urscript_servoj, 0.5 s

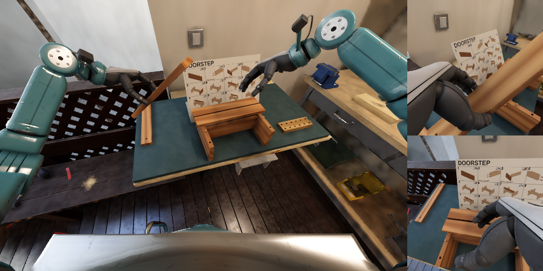R joints 82 46 -62 87 101 -74 48, 515 -151 324, -39 61 -69, 92 19 -35, 70, tips 15 6 125, 21 91 126, 4 90 125. L joints 53 41 -25 92 88 -79 28, 514 184 296, -28 -65 -71, -94 32 8, 46, tips 15 -16 124, 21 -77 125, 4 -77 125. Torso joints 406. Base. Head 0 52. Camera 114 0 582, 62 0 -78, 0 -100 0
servoj([1.4327, 0.8053, -1.0840, 1.5242, 1.7561, -1.2915, 0.8404]) # right
rq_move(69) # right
set_thumb([0.015, 0.006, 0.125]) # right
set_index([0.021, 0.091, 0.126]) # right
set_middle([0.004, 0.090, 0.125]) # right
servoj([0.9269, 0.7238, -0.4403, 1.6038, 1.5412, -1.3745, 0.4905]) # left
rq_move(133) # left
set_thumb([0.015, -0.016, 0.124]) # left
set_index([0.021, -0.077, 0.125]) # left
set_middle([0.004, -0.077, 0.125]) # left
set_torso([0.406])
set_base([0.000, 0.000, 0.0000])
set_head([-0.0015, 0.8990])

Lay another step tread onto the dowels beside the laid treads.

servoj([1.3320, 0.7599, -1.0234, 1.1822, 2.0583, -1.2875, 0.8914]) # right
rq_move(64) # right
set_thumb([0.015, 0.003, 0.125]) # right
set_index([0.021, 0.090, 0.126]) # right
set_middle([0.004, 0.091, 0.125]) # right
servoj([0.8736, 0.5122, -0.5343, 1.8147, 1.1936, -1.1698, 1.3603]) # left
rq_move(172) # left
set_thumb([0.017, -0.046, 0.116]) # left
set_index([0.020, -0.057, 0.121]) # left
set_middle([0.004, -0.066, 0.122]) # left
set_head([-0.0002, 0.8971])
